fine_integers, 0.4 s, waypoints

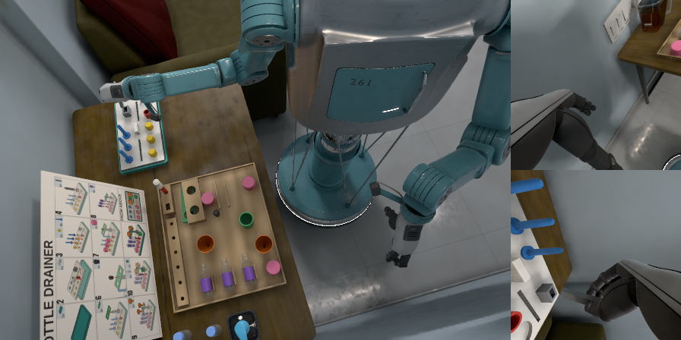R -37 -708 886, -62 -30 -72, 21 -95 22, 5, tips 15 38 124, 23 58 125, 6 58 125. L 420 37 881, -28 0 -96, -96 0 28, 96, tips 15 12 123, 21 -106 124, 4 -106 125. Base. Camera 592 -231 1717, -39 -6 -92, 1 100 -7
-3677,-70834,88598,26733,1689,-9910,501,1485,3777,12393,2347,5768,12519,589,5787,12496,42039,3698,88135,20664,-20680,-2980,9600,1518,1196,12310,2121,-10564,12425,410,-10617,12530,0,0,0

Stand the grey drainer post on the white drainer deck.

-3650,-70848,87994,26803,1427,-9982,0,1697,5193,11882,2242,5074,12286,555,5116,12212,42076,3693,88124,20664,-20681,-2980,9600,1518,1196,12310,2121,-10564,12425,410,-10618,12530,-14,21,0
